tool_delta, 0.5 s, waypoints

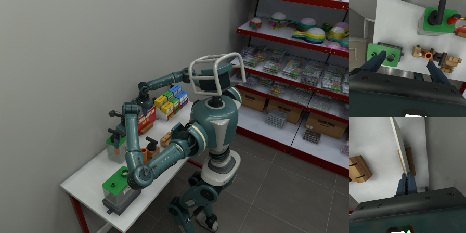R -176 1032 1389, 0 100 0, -83 -1 55, 3. L -222 848 932, -21 97 14, 55 0 84, 110. Base. Camera 1170, 2 60 80, 100 -3 0

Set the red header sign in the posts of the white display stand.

R478467400500500499497 L500500500 B500500500
